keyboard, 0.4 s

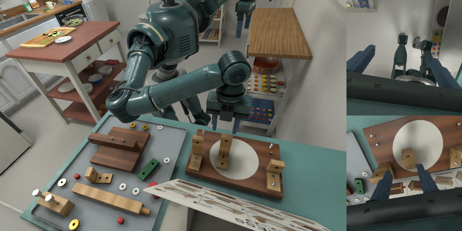R 119 424 356, 1 100 1, 95 -1 -32, 49. L 296 327 862, 0 100 0, -55 0 -83, 110. Base. Camera 613, -7 70 71, 100 10 0

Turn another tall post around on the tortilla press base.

R> d11 f8
